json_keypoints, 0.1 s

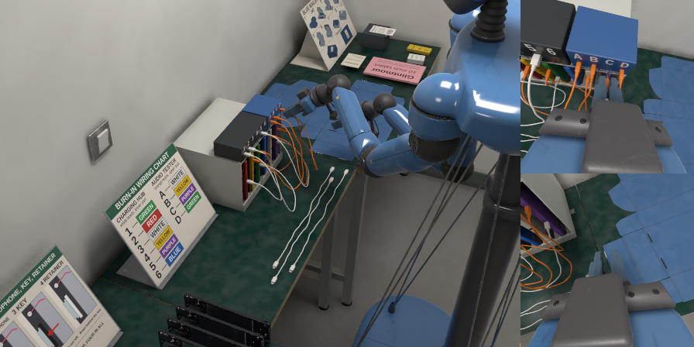R 484 -354 149, 75 -16 -65, -21 -98 0, 17. L 621 -220 238, 77 0 -64, 0 -100 0, 8. Base. Camera -48 1467 1395, 33 -71 -62, -91 -41 -1
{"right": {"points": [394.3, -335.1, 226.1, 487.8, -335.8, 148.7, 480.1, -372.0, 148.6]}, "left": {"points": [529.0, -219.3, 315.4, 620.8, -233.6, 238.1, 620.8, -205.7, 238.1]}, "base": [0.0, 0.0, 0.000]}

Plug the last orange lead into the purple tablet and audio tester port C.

{"right": {"points": [393.8, -335.2, 226.3, 487.4, -335.9, 148.8, 479.7, -372.1, 148.7]}, "left": {"points": [529.1, -218.6, 314.9, 620.9, -229.1, 237.8, 621.0, -208.7, 237.8]}, "base": [0.1, -0.1, 0.000]}
